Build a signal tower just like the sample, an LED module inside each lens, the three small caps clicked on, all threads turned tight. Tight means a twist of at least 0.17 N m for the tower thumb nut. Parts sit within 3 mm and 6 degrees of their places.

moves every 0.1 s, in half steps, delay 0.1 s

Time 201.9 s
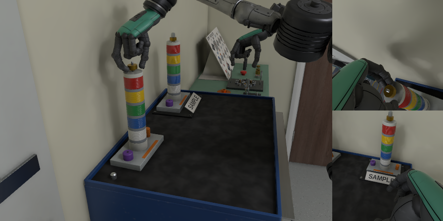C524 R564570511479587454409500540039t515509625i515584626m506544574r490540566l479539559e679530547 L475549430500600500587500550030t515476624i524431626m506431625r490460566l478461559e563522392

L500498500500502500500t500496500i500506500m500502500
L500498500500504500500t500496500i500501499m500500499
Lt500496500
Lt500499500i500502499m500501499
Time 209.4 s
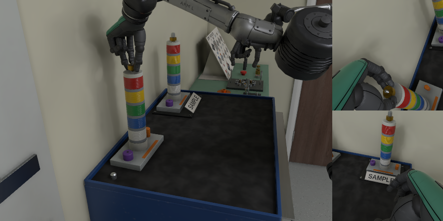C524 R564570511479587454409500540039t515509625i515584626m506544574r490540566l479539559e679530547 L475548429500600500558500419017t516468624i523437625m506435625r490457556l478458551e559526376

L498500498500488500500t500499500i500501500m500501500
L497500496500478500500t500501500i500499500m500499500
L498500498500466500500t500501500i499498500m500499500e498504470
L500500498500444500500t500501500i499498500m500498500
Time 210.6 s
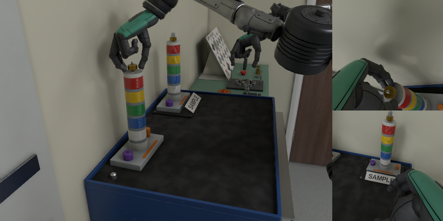C524 R564570511479587454409500540039t515509625i515584626m506544574r490540566l479539559e679530547 L475548429500600501596500528029t516475624i523431625m507431625r490459559l478459554e560524382

L504500501498480500500r500500504l501501503
hold
Lr500500502l501501503
hold
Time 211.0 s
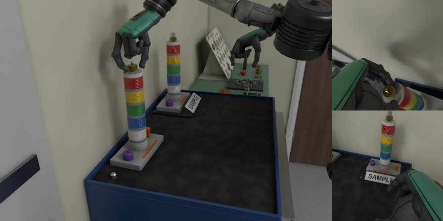C524 R564570512479587454409500540039t515509625i515584626m506544574r490540566l479539559e679530547 L475548430500600500587500549030t515476624i523431625m507430625r490460565l479461558e563522391

Lr500500501l500500501
Lt500497500i500504500m500504500
Lt500496500m500505500
Li500504500m500505500
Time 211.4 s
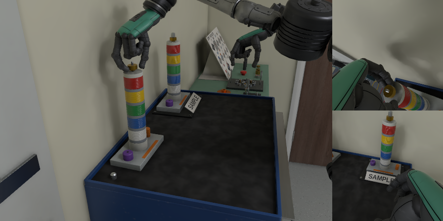C524 R564570511479587454409500540039t515509625i515584626m506544574r490540566l479539559e679530547 L475549430500600500587500549029t515475624i523431625m507431625r490460566l479461559e563522391

L500498500500502500500t500497500i500505500m499500500
L502498500500504500500t500497500i500499500m500499499
Li500499500m500499500
Lt500497501
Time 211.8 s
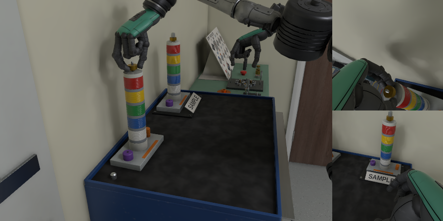C524 R564570511480587454409500540039t515509625i515584626m506544574r490540566l479539559e679530547 L475548429500600500588500548022t515471624i524435626m506433625r490460566l479461559e563522391

Lt500499500i500503500m500502500
L500500500t501495498i499506499m500504498r500500497l500499498
Ll501500497
L500500500500506500500t500494498r500500497l501500497
L502498500500520500500t501493498i500505498m500504499r500500497l501500498
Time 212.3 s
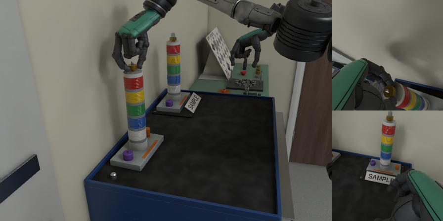C524 R564570511480587454409500540039t515509625i515584626m506544574r490540566l479539559e679530547 L475549430500600500588500548019t515469624i523435626m506434625r490460564l479461557e563522391

L502498500500540500500t501491498r500500497l500500498
L500500500500564498500r500500497l500500498e485512423
L500500498500580498500i499506499m500505499r500500497l500500498
L500498498502586498500t500490497l500499498
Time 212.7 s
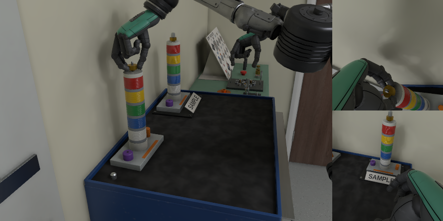C524 R564570511479587454408500540039t515509625i515584626m506544574r490540566l479539559e679530547 L475549429500600499599500512018t516468624i524436625m506435625r490460560l479461554e559525375

L498500498502586498500t500488496i499507498m500506498r500499497l500499498
L498500498502586500500t500487496i499508498
L500500498502584500500t500485496m500506498l500499499
L499500496500580498500t501485495r499499499l500499499
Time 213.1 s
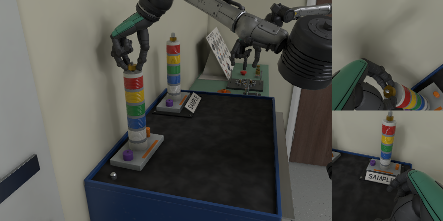C524 R564570511479587454409500540039t515509625i515584626m506544574r490540566l479539559e679530547 L475548429500600500590500456017t516468624i524437625m506436625r490459557l479460552e559528369

L498500498500572498500i498507498
L498502500500544500500
L500502500t499486495r500498499l500499500
hold
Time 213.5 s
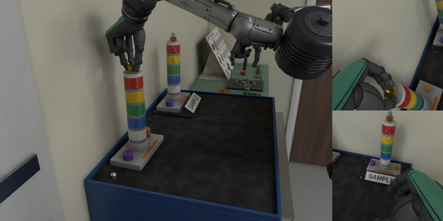C524 R564570511479587454409500540039t515509625i515584626m506544574r490540566l479539559e679530547 L475548429500600500559500419017t516468624i524437625m506436625r490458556l478459551e559526376

Lt499488496i499506498m500504498
Lt499491498i499505499m500503499
hold
L500500498500496500500t500496499i500502500m500502500
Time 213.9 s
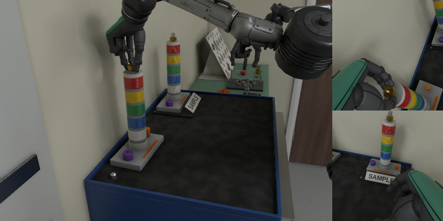C524 R564570511479587454409500540039t515509625i515584626m506544574r490540566l479539559e679530547 L475548429500600500558500419018t516469624i524437625m506436625r490457556l478458551e559526376

L500500498500492500500t500500499i500500499m500501500
L498502498500484500500t500501500i500499500m500499500
L498500500500474500500t500501500i500498500m500498500
L500498500500454500500t500502500i500498500
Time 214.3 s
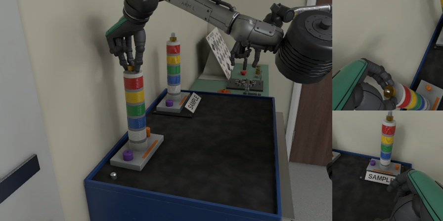C524 R564570511479587454409500540039t515509625i515584626m506544574r490540566l479539559e679530547 L475548429500600500568500427021t516471624i524435626m506434625r490457556l478458551e559528373

L502498500500432502500t500503500i500497500m500497500e498506468
L503500504500420502500i500497500
L503498504502416502500t500503500i500497500r500502502l500501502
L501498504502414500500m500499500r500501504l500501503
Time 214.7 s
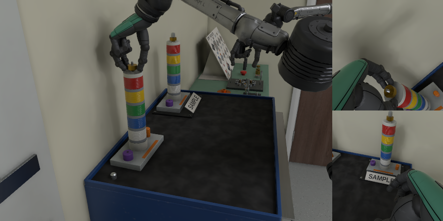C524 R564570511479587454409500540039t515509625i515584626m506544574r490540566l479539559e679530547 L475549429500600500594500467027t516473624i524431626m506431625r490457556l478458551e559529369

L501498504500414500500t500502500m500499500r500502507l501502505e505472554
L501498504498416500500l501501503
L500496502498418502500r500500503l500500502
L503496504500436502500r500500502l500500502
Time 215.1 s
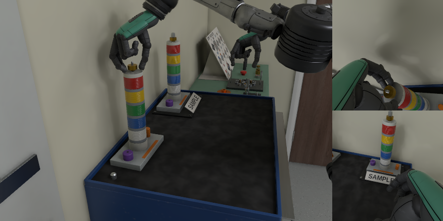C524 R564570511479587454409500540039t515509625i515584626m506544574r490540566l479539559e679530547 L475549429500600500593500537030t515475624i524430625m506430625r490459563l478460556e561523385

L504498501500468500500r500500502
hold
Lr500500502l500500501
Lr500501501
